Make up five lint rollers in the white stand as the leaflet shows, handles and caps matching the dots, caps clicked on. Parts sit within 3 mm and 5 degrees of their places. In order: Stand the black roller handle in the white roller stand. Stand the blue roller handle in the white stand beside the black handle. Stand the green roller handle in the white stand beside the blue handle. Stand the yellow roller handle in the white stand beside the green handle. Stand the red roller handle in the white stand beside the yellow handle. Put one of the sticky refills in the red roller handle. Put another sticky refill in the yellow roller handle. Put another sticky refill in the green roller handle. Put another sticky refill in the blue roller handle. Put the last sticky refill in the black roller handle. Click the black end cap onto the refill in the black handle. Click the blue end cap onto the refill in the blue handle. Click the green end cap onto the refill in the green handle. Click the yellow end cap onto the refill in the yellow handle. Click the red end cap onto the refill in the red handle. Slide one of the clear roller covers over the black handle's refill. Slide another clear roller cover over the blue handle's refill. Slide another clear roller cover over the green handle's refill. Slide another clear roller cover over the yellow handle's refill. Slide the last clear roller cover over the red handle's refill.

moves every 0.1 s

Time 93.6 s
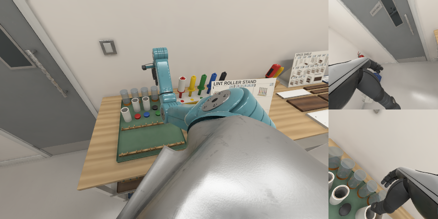C546 R484598411501600500474500597059t516510624i521584625m504584625e510591333 L368522214500600500585500447096t515512623i521394624m504394625e400526152 E442546

R453509477500483501500e483506486
R454509474500482501500e484506485
R455509472500482501500
R457510469499482500500
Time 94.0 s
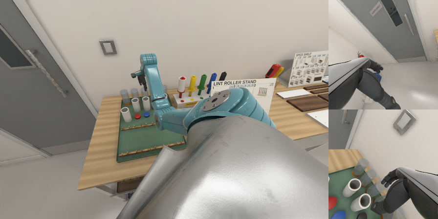C546 R467601402500600501453500588059t516510624i521584625m504584625e503593327 L368522214500600500585500447096t515512623i521394624m504394625e400526152 E442546

R459510467499482500500e495508487
R461510465500482500500t499499500m500501500e501509489
R462512464500483501500e505509492
R463514464499483501500e504507493
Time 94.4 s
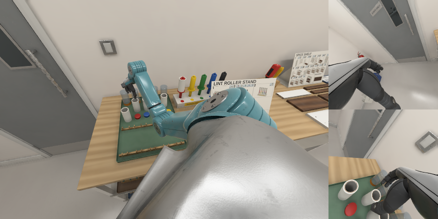C546 R450606387501600501432500573060t515509624i521584625m504584625e503597322 L368522214500600500585500447096t515512623i521394624m504394625e400526152 E442546

R465519466499484501500e505507494
R468524470499486500500e506507494
R479526480499491500500e505507493
R490523490e504506493
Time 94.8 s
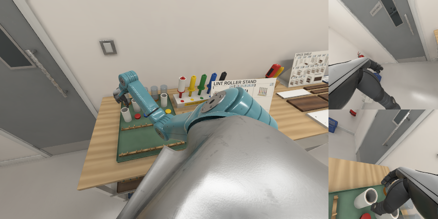C546 R437616374501600500419501558060t515509624i521584625m504585625e505599319 L368522214500600500585500447096t515512623i521394624m504394625e400526152 E442546

R496514496500499501500
hold
hold
hold
hold
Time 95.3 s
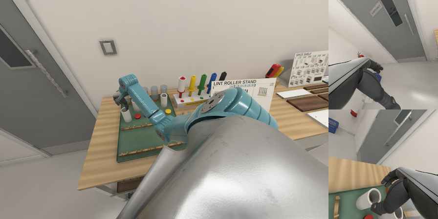C546 R436619373500600500418500558060t515509624i521584625m504585625e505600318 L368522214500600500585500447096t515512623i521394624m504394625e400526152 E442546

R501507501
R501515501
R501522501e509504499
R500523501e513504502
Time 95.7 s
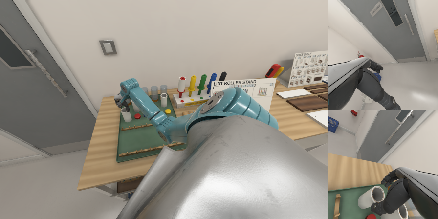C546 R436624374500600500418500558060t515509624i521584625m504585625e507602317 L368522214500600500585500447096t515512623i521394624m504394625e400526152 E442546

R501520500e511503502
R500514500
R500507500
hold
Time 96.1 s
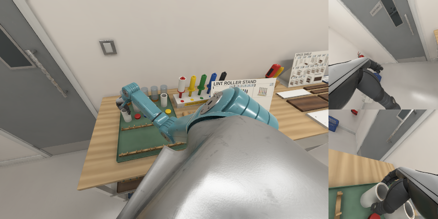C546 R437630374500600500418500558060t515509624i521584625m504585625e510603318 L368522214500600500585500447096t515512623i521394624m504394625e400526152 E442546

hold
R500500500t500503500i500498500m500497500
Rt500509500i500492500m500492500
Rt500512500i500488500m500488500
Rt500502500i500499500m500499500
